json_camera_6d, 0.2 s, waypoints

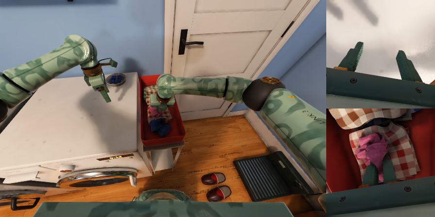R -22 8 597, -18 47 86, 97 -3 22, 10. L -274 -66 533, 3 66 75, 42 67 -61, 65. Base. Head 0 52. Camera 1296, 0 -62 -78
{"right": {"position": [-0.022, 0.008, 0.597], "rotation": [-0.131, -0.884, 0.450, 0.974, -0.030, 0.224], "gripper": 0.010}, "left": {"position": [-0.274, -0.066, 0.533], "rotation": [0.908, -0.333, 0.253, 0.417, 0.674, -0.610], "gripper": 0.065}, "base": [0.000, 0.000, 0.000], "head": [0.001, 0.902]}

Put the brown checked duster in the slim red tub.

{"right": {"position": [-0.022, 0.009, 0.600], "rotation": [-0.131, -0.883, 0.450, 0.984, -0.061, 0.166], "gripper": 0.006}, "left": {"position": [-0.274, -0.066, 0.533], "rotation": [0.908, -0.333, 0.253, 0.417, 0.674, -0.610], "gripper": 0.065}, "base": [0.000, 0.000, 0.000], "head": [0.004, 0.902]}
